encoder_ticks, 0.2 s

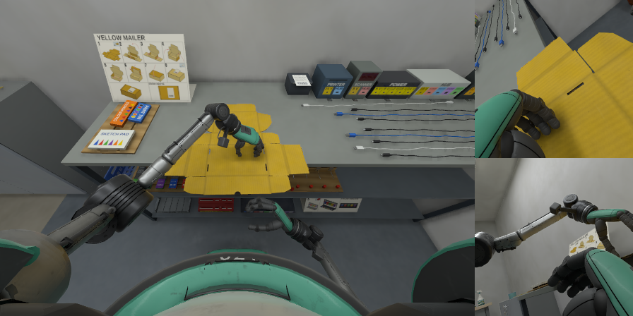R joints -20 12 -7 84 132 -77 -79, 250 -45 830, -10 99 -9, 73 13 67, 45, tips 15 16 125, 21 77 125, 4 77 125, -12 77 122, -28 79 109. L joints 43 10 -43 76 61 -76 -50, 486 -43 867, 1 0 -100, -4 100 0, 47, tips 15 -15 125, 21 -76 125, 4 -76 125, -12 -77 122, -28 -79 109. Torso joints 313. Base. Head 0 50. Camera 99 0 1360, 60 0 -80, 0 -100 0
1820,2186,1963,2999,3549,1172,1153,45,15,16,125,21,77,125,4,77,125,-12,77,122,-28,79,109,2540,2161,1558,2915,2737,1184,1474,47,15,-15,125,21,-76,125,4,-76,125,-12,-77,122,-28,-79,109,313,0,0,2048,2047,2618

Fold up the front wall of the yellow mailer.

1932,2163,1898,2879,3563,1199,1129,45,15,16,125,21,76,125,4,77,125,-12,78,122,-28,79,109,2532,2162,1559,2902,2738,1195,1462,43,15,-18,124,21,-77,125,4,-77,125,-12,-78,122,-28,-79,109,312,0,0,2048,2048,2617
